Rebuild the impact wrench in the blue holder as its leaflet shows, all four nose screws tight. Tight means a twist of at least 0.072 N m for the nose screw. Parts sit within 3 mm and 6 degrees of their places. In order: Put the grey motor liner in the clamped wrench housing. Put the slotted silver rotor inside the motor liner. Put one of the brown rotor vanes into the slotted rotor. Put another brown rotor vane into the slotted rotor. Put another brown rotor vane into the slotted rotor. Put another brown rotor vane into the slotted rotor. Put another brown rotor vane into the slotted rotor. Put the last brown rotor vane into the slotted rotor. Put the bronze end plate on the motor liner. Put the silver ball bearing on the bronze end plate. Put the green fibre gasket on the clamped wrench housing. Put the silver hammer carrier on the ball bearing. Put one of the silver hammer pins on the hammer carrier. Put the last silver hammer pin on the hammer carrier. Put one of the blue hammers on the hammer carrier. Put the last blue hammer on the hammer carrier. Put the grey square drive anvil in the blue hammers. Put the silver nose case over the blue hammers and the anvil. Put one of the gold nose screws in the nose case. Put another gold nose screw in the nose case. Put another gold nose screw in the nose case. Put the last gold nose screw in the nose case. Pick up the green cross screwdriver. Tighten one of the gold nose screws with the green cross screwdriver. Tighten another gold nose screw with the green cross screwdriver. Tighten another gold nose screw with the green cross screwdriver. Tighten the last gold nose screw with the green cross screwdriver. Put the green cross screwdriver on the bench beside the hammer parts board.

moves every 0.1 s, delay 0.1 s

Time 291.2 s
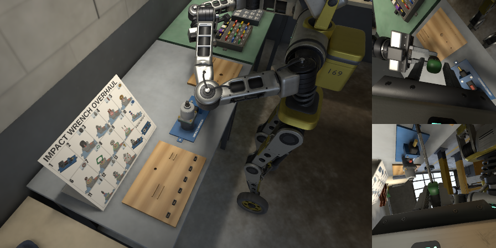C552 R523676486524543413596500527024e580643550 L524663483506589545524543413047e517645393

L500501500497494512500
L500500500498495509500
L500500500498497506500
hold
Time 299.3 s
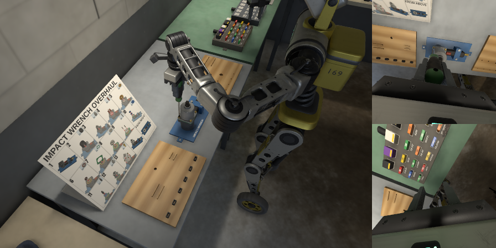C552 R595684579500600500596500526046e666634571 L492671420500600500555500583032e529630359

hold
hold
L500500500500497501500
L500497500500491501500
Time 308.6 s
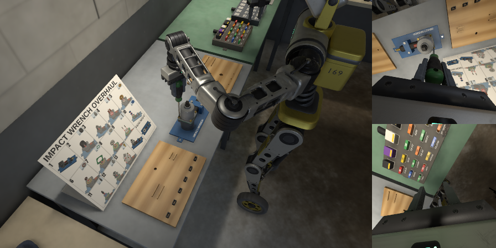C552 R594685579500600500596500526046e666633571 L492671420500600499410499457032e529630360

L500502499500559499500
L500502500500558499500
L500502500500558500500
L500502500500558500500e501499499
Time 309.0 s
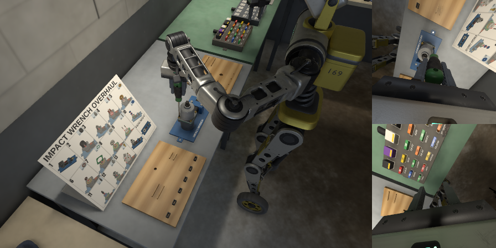C552 R594684579500600500596500526046e666633571 L492671420499600500410500544032e529630360

L500502500500559500500
L500502500500559500500
L500502500500558500500
L500502500500558500500
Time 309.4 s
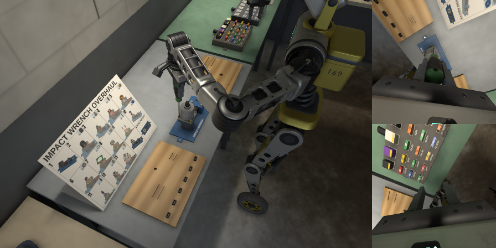C552 R594684579500600500596500526046e666634571 L492671420499600500479500598032e529631359

L499502500500559500500
L499502500500555500500e501498499
L500502500500533500500
L500501500500511500500
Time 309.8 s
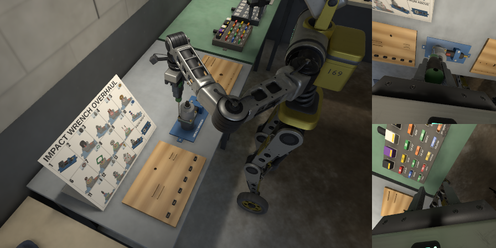C552 R594684579500600500596500526046e666633571 L492671420500600501557500582032e529630359

hold
hold
L500499500500497500500
L500497500500491500500
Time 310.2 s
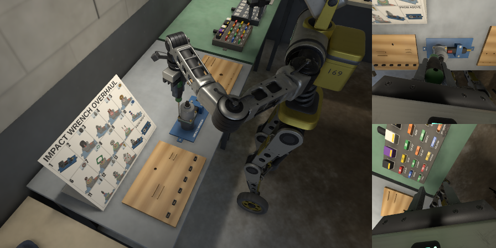C552 R594684579500600500596500526046e666633571 L492671420500600501560500580032e529630359

L500497500500472500500
L500498500500453500500
L500499501500445500500
L500500501500444501500
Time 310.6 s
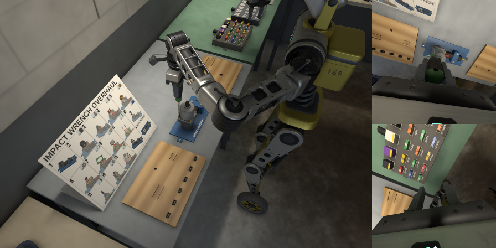C552 R594684579500600500596500526046e666633571 L492670420500600500512500599032e529630360

L500500500500444500500
L500500499500444500500e501497499
L500500500500444500500
L500499500500444500500
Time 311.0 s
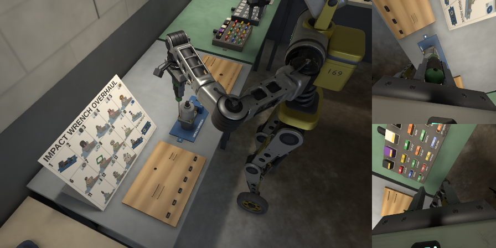C552 R594685579500600500596500526046e666634571 L492670420499600499433500574032e529630360

L500500500500444500500
L500500500500444500500
L500500500500444500500
L500500500500444500500e500498500
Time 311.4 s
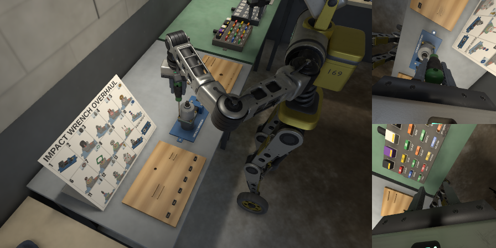C552 R594684579500600500596500526046e666634571 L492670420500600499400500508032e529630360

L500500500500444500500
L500499500500444501500
L500500500500444500500
L500500500500444500500e501498499
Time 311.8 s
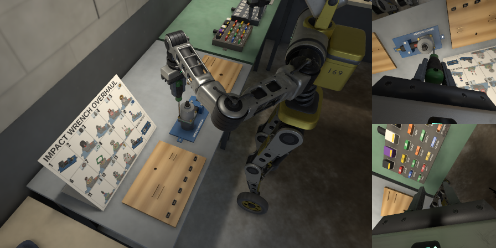C552 R594685579500600500596500526046e666633571 L492670420500600499437500423032e529630360

L500500500500444500500
L500499500500444500500
L500499500500444500500
L500500500500444500500
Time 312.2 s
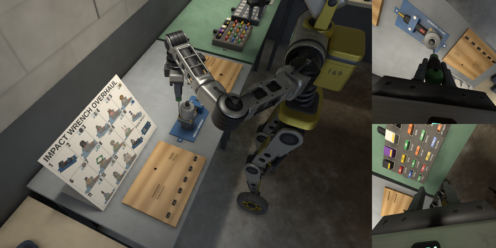C552 R594684579500600500596500526046e666633571 L492670420501600500518500402032e529629360

L500500500500444500500e501496499
L500500500500447500500
L500502500500467500500
L500504500500492500500
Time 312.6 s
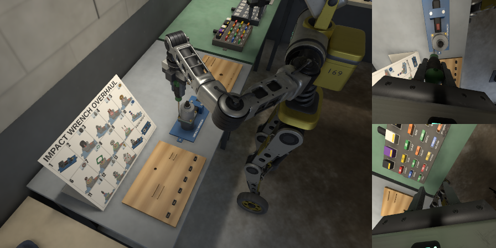C552 R594684579500600500596500526046e666633571 L492670420500600501582500443032e529628359

L500503500500517500500
L500501500500536500500
L500501500500549500500
L500502500500556500500
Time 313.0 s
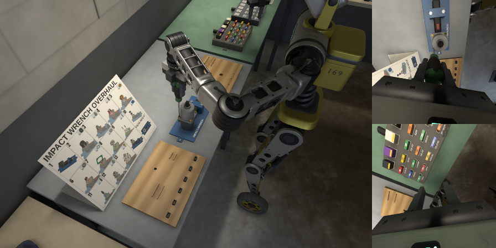C552 R594685579500600500596500526046e666633571 L492671420500600500559500419032e529629359

L500502500500558500500
L500501500500558500500e499499502
L500501500500558500500
L500502500500559500500
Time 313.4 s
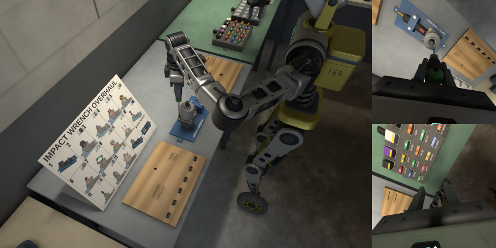C552 R594685579500600500596500526046e666634571 L492671420500600499475500403032e529629360

L500502500500559500500
L500502500500558499500
L500502500500558499500e500498500
L500502500500559500500
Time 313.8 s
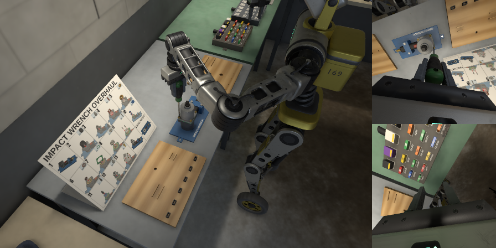C552 R594684579500600500596500526046e666633571 L492671420500600499409500459032e529630360

L500502500500559500500
L500502500500558500500
L500502500500558500500
L500501500500559500500
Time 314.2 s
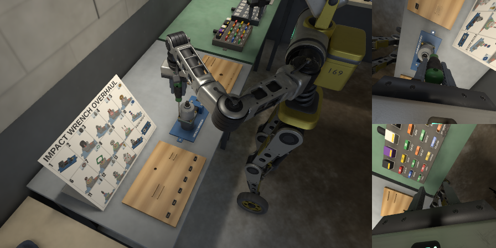C552 R594685579500600500596500526046e666633571 L492671420499600499411500546032e529630360

L500502500500559500500
L500502500500558500500e501499499
L500502500500558500500
L499501500500559500500
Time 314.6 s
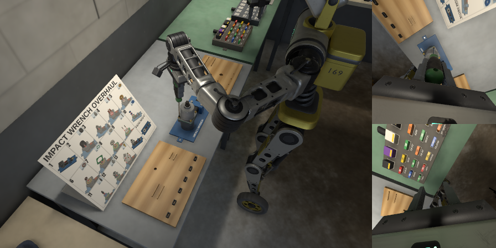C552 R594684579500600500596500526046e666633571 L492671420499600500480500598032e529630359

L499501500500559500500
L500502500500554500500
L500501500500533500500
L500501500500512500500
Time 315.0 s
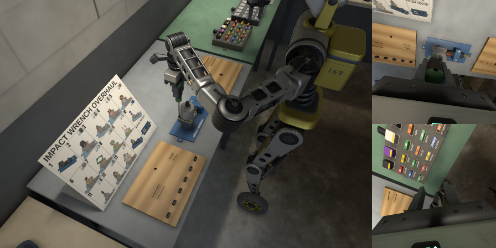C552 R595684579500600500596500526046e666633571 L492671420500600501558500581032e529631359

hold
hold
L500499500500497500500
L500497500500490500500
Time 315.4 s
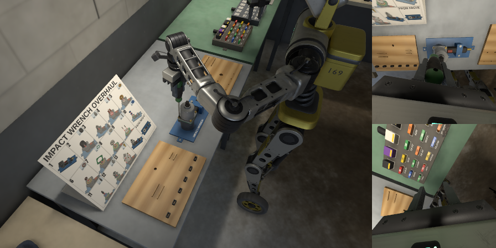C552 R594684579500600500596500526046e666633571 L492671420500600501562500579032e529631359

L500497500500472500500e500496501
L500498500500454500500
L500499500500445500500
L500500500500444500500
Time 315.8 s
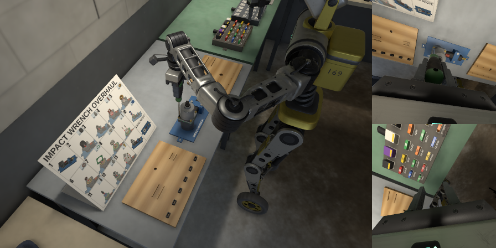C552 R594685579500600500596500526046e666634571 L492670420500600500526500597032e529630359

L500500500500444500500
L500499500500444501500e501496499
L500500500500444501500
L500500500500444500500
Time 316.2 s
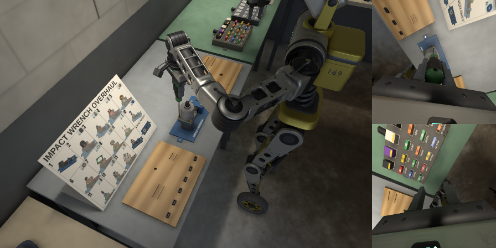C552 R594684579500600500596500526046e666633571 L492670420499600499435500576032e529629359

L500500500500444500500
L500499500500444500500
L500500500500444500500
L500500500500444500500
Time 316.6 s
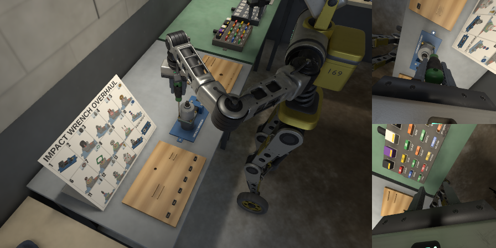C552 R594684579500600500596500526046e666633571 L492670420500600499400500500032e529630360

L500500500500444500500e501496499
L500500500500444500500
L500499500500444501500
L500499500500444501500
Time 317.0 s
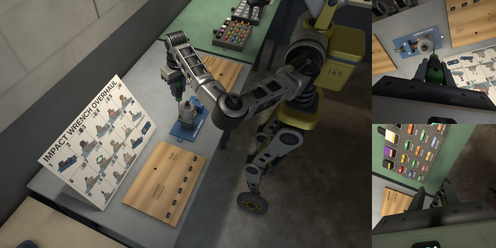C552 R594684579500600500596500526046e666633571 L492670420501600499435500424032e529629360

L500500500500444500500
L500500500500444500500
L500500500500444500500
L500500500500444500500e501497499
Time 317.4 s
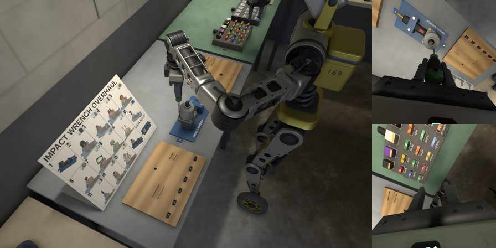C552 R594684579500600500596500526046e666633571 L492670420501600500504499400032e529629360

L500500500500444500500
L500499500500447500500
L500502500500467500500
L500504500500492500500
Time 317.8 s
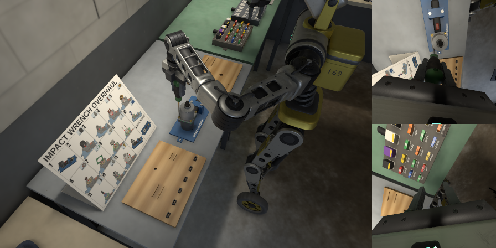C552 R594684579500600500596500526046e666634571 L492670420501600500581500441032e529629359

L500503500500517500500
L500501500500536500500
L500501500500549500500
L500502500500556500500e500499500
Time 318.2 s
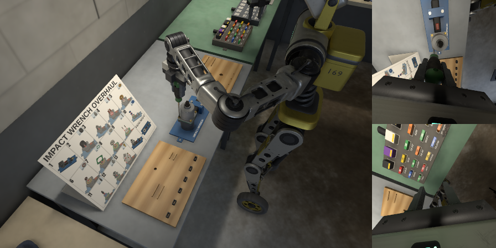C552 R594684579500600500596500526046e666633571 L492671420501600500557500418032e529629359

L500502500500558500500
L500501500500558500500
L500501500500558499500
L500502500500558499500
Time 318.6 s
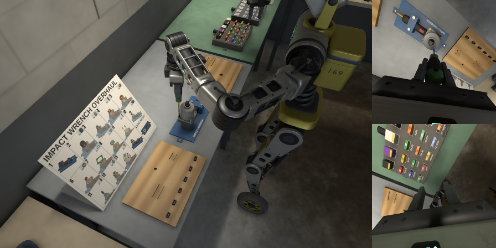C552 R594685579500600500596500526046e666633571 L492671420500600499473500404032e529629360

L501502500500559500500
L501502500500559500500e501499499
L500502500500558499500
L500502500500558499500
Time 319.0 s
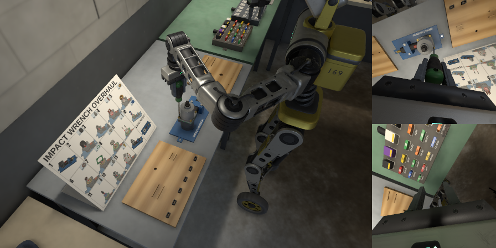C552 R595685579500600500596500526046e666633571 L492671420500600499408499462032e529629360

L500502500500559499500
L500502499500559499500
L500502499500558500500e501498499
L500501500500558500500
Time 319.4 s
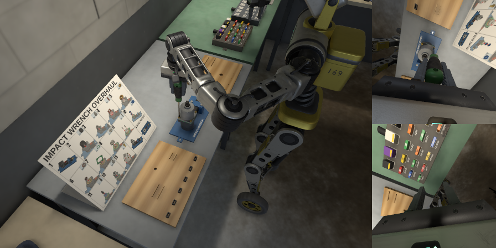C552 R594684579500600500596500526046e666633571 L492671420499600499412500548032e529630359

L500502500500559500500
L500502500500559500500
L500502500500558500500
L500501500500558500500
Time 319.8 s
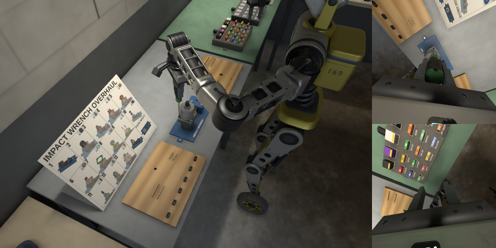C552 R594684579500600500596500526046e666633571 L492671420499600500483500599032e529630359

L500501500500559500500
L500502500500555500500e501498499
L500501500500533500500
L500501500500511500500
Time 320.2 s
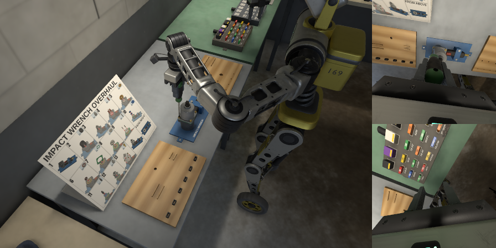C552 R594684579500600500596500526046e666633571 L492671420499600501561500580032e529630359

hold
hold
L499499500500497500500
L499497500500491500500
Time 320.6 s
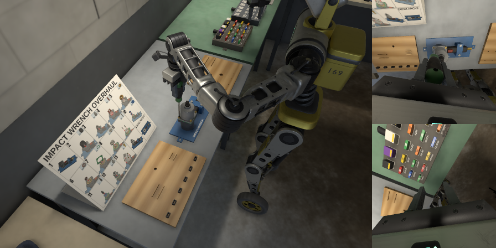C552 R594684579500600500596500526046e666633571 L492671420499600501564500577032e529630359

L500497500500472500500
L500498500500453501500
L500499500500445500500
L500500500500444500500
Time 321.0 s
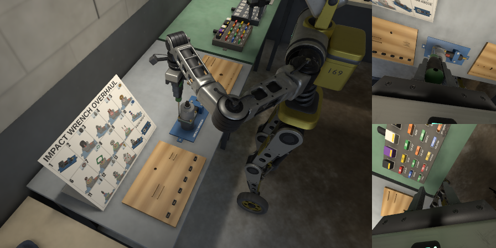C552 R594684579500600500596500526046e666633571 L492670420499600500517500599032e529630359

L500500500500444500500
L500500500500444500500e500495501
L500500500500444500500
L500499500500444500500
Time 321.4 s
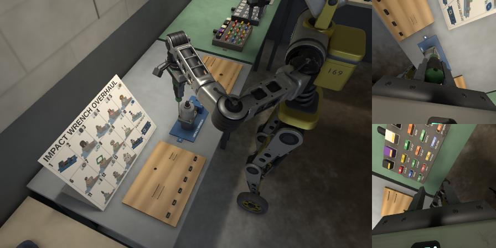C552 R594685579500600500596500526046e666633571 L492671420499600499436500577032e529629360

L500500500500444500500
L500500500500444500500
L500500500500444501500
L501500500500444501500
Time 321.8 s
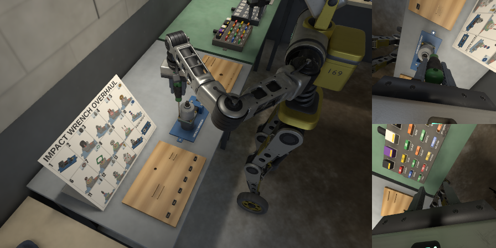C552 R594684579500600500596500526046e666633571 L492671420500600499400500502032e529629360

L501499500500444500500
L500499500500444500500e501496499
L500500500500444500500
L500500500500444500500
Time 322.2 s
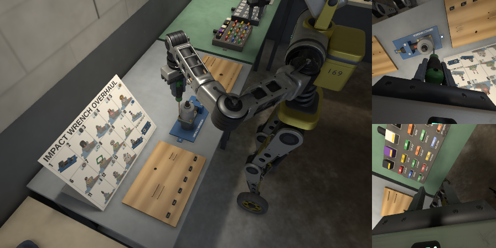C552 R594685579500600500596500526046e666633571 L492671420501600499433500426032e529629360

L500500500500444500500
L500500500500444500500
L500499500500443500500
L500499500500443500500
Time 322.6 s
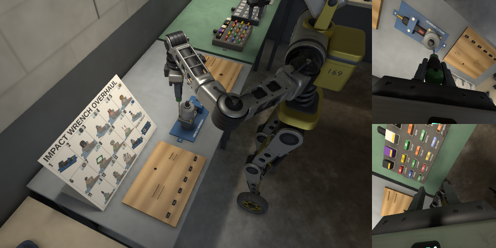C552 R594684579500600500596500526046e666633571 L492671420501600500513500401032e529629360

L500500500500444500500e501496499
L500501500500448500500
L500502500500468500500
L500504500500492500500
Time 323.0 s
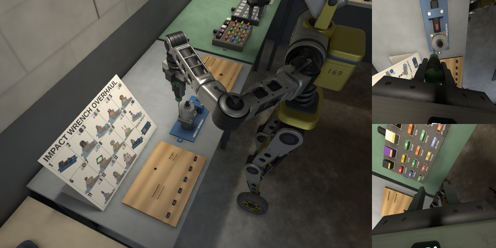C552 R594684579500600500596500526046e666633571 L492671420501600501576500435032e529628359

L500503501500517500500
L500501501500536500500
L500501500500548500500
L500502500500556500500
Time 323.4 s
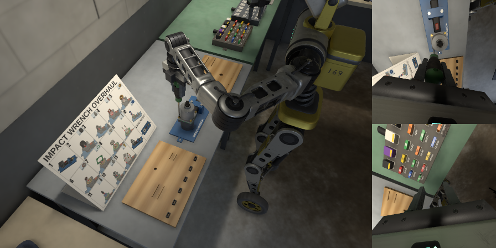C552 R594684579500600500596500526046e666633571 L492671420501600500556500417032e529629359

L500501500500559500500
L500501500500559500500e501499499
L500502500500559499500
L500502500500558499500
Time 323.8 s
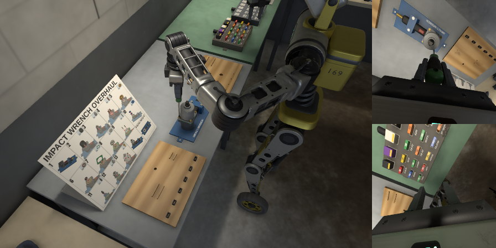C552 R594685579500600500596500526046e666633571 L492671420500600499481500402032e529629360

L500502500500558500500
L500502500500559500500
L500502500500559499500e500499500
L500502500500559499500
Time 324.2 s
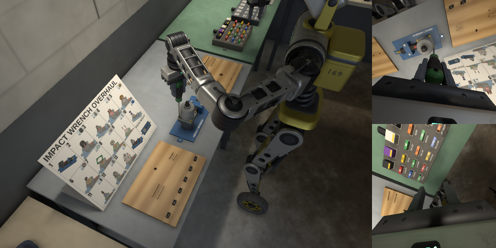C552 R595684579500600500596500526046e666634571 L492671420500600499412499453032e529630360

L500502499500559500500
L500502499500558500500
L500502500500558499500
L500501500500558499500
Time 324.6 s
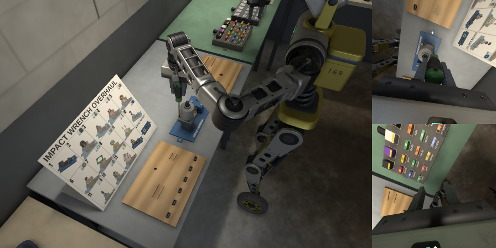C552 R595685579500600500596500526046e666633571 L492671420499600499413500550032e529630360

L500501500500559500500e501499499
L500502500500559500500
L500501500500558500500
L500501500500558500500
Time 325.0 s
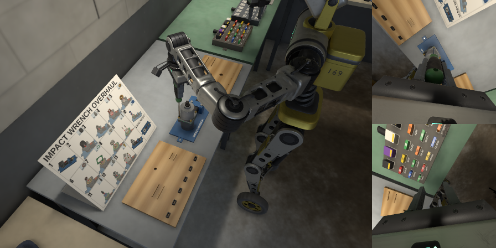C552 R595684579500600500596500526046e666633571 L492671420499600500485500599032e529630359

L500502500500559500500
L500502500500555500500e501499499
L499501500500533500500
L499501500500511499500
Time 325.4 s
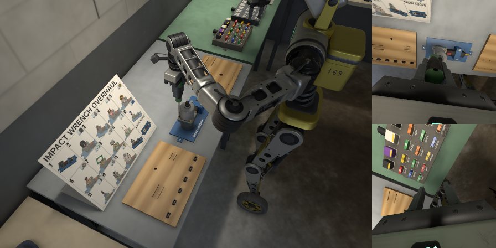C552 R595684579500600500596500526046e666633571 L492671420499600501558500582032e529630359

L500501500500502500500
hold
hold
L499499500500497500500
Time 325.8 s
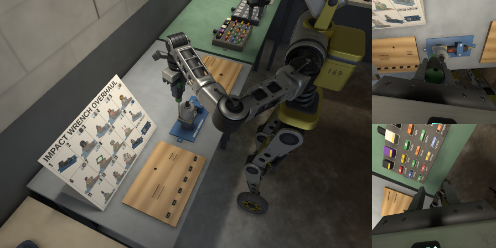C552 R594684579500600500596500526046e666633571 L492671420499600501566500575032e529630359

L499497500500490500500
L500497500500472500500
L500498500500453500500
L500499500500445500500
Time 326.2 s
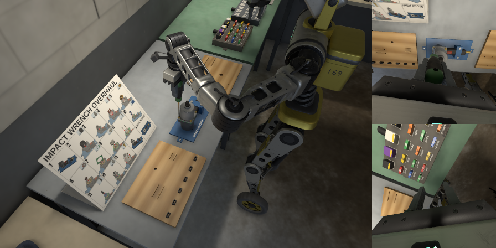C552 R594684579500600500596500526046e666633571 L492671420499600500540500592032e529630359

L500500500500444500500
L500500500500445500500e501497499
L500500500500444500500
L500499500500444500500
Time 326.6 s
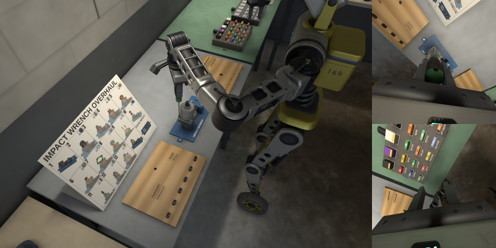C552 R594685579500600500596500526046e666634571 L492671420499600500457500590032e529629359

L500500500500444500500
L500500500500444500500
L500500500500444500500
L500500500500444500500e500498500
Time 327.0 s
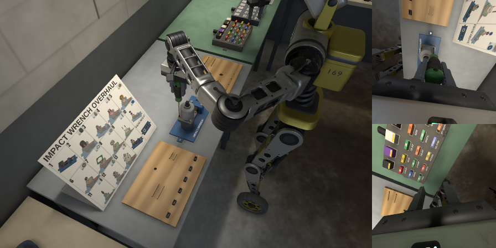C552 R594684579500600500596500526046e666634571 L492671420500600499403500526032e529630360

L500499500500444500500
L500499500500444501500
L501500500500444500500
L500500500500444500500e501497499
